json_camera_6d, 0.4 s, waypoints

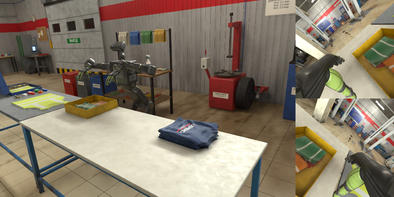R -701 -211 2412, -4 99 15, -59 10 -80, 96, tips 15 -12 123, 21 106 124, 4 106 125, -13 107 122, -28 105 102. L -344 -140 2098, -6 98 18, 73 -8 68, 96, tips 15 12 123, 21 -106 124, 4 -106 126, -12 -107 122, -27 -101 104. Base. Camera 729, -6 -96 -29
{"right": {"position": [-0.701, -0.211, 2.412], "rotation": [0.808, 0.124, -0.576, -0.587, 0.095, -0.804], "gripper": 0.096, "thumb": [0.015, -0.012, 0.123], "index": [0.021, 0.106, 0.124], "middle": [0.004, 0.106, 0.125], "ring": [-0.013, 0.107, 0.122], "little": [-0.028, 0.105, 0.102]}, "left": {"position": [-0.344, -0.140, 2.098], "rotation": [-0.678, -0.173, 0.715, 0.733, -0.079, 0.676], "gripper": 0.096, "thumb": [0.015, 0.012, 0.123], "index": [0.021, -0.106, 0.124], "middle": [0.004, -0.106, 0.126], "ring": [-0.012, -0.107, 0.122], "little": [-0.027, -0.101, 0.104]}, "base": [0.000, 0.000, 0.000]}

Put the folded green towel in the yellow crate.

{"right": {"position": [-0.701, -0.210, 2.411], "rotation": [0.809, 0.124, -0.575, -0.587, 0.097, -0.804], "gripper": 0.096, "thumb": [0.015, -0.012, 0.123], "index": [0.021, 0.106, 0.124], "middle": [0.004, 0.106, 0.126], "ring": [-0.013, 0.107, 0.122], "little": [-0.028, 0.105, 0.102]}, "left": {"position": [-0.346, -0.140, 2.097], "rotation": [-0.678, -0.172, 0.715, 0.733, -0.080, 0.675], "gripper": 0.096, "thumb": [0.015, 0.012, 0.123], "index": [0.021, -0.106, 0.124], "middle": [0.004, -0.106, 0.126], "ring": [-0.012, -0.107, 0.122], "little": [-0.028, -0.104, 0.102]}, "base": [0.000, 0.000, 0.000]}
